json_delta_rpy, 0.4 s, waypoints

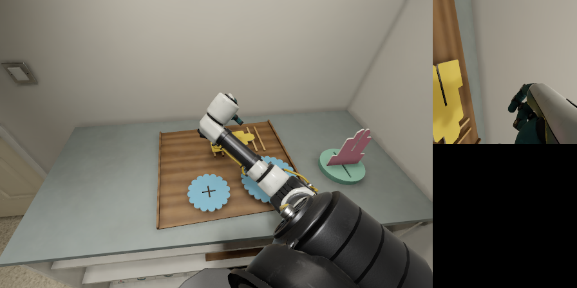R 452 -566 182, -16 -66 -73, 97 -26 2, 32, tips 16 15 108, 16 79 109, 7 43 75, -10 40 66, -21 39 60. Base. Head -45 45. Camera 50 -63 678, 50 -50 -71, -71 -71 0

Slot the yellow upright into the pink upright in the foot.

{"arm": {"position": {"x": -7.3, "y": -82.2, "z": -114.2}, "rotation": {"roll": 4.2, "pitch": 0.4, "yaw": -20.4}, "thumb": {"thumb_x": -0.2, "thumb_y": 0.4, "thumb_z": -0.1}, "index": {"index_x": -0.4, "index_y": 0.0, "index_z": 0.0}, "middle": {"middle_x": 0.0, "middle_y": 0.0, "middle_z": -0.3}, "ring": {"ring_x": -0.1, "ring_y": 0.1, "ring_z": -0.4}, "little": {"little_x": 0.7, "little_y": 0.1, "little_z": -0.5}}, "head": {"pan": 0.1, "tilt": 0.0}}
